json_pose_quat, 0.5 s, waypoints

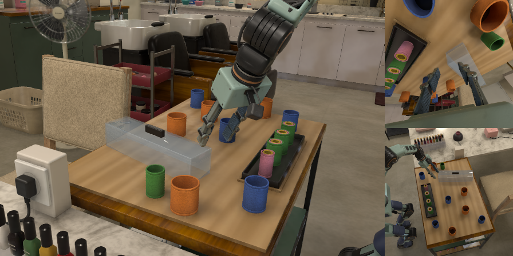R 507 172 123, 40 -28 -87, 56 83 -1, 57. Base. Camera 231 885 443, 40 -84 -37, -90 -44 4
{"arm": {"position": [0.507, 0.172, 0.123], "rotation": [0.241, 0.281, 0.926, -0.080], "gripper": 0.057}, "base": [0.000, 0.000, 0.000]}

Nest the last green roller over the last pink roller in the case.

{"arm": {"position": [0.594, 0.298, 0.107], "rotation": [0.235, 0.089, 0.968, -0.025]}}
